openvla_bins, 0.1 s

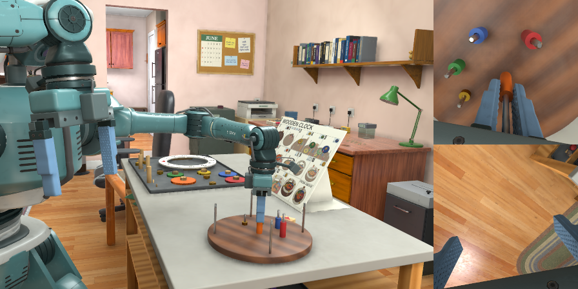R -188 44 535, 9 99 13, 35 -16 92, 110. L 115 189 998, -3 98 17, -11 17 -98, 16. Base. Camera 424, 3 -98 -17

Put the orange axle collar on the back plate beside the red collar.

128 128 128 128 128 128 255 128 128 128 128 128 128 67 128 128 128
